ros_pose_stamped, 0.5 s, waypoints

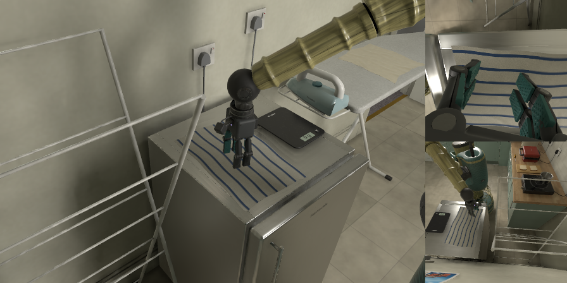R 620 -391 970, 1 0 -100, 45 -89 0, 60. Camera 642 449 1672, 5 -79 -62, -100 -9 3
pose: {position: {x: 0.6204, y: -0.3909, z: 0.9704}, orientation: {x: -0.973, y: -0.229, z: -0.006, w: 0.000}}
gripper: {position: 0.0601}

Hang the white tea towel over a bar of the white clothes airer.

pose: {position: {x: 0.5204, y: -0.4026, z: 0.9089}, orientation: {x: -0.938, y: -0.346, z: -0.006, w: -0.004}}
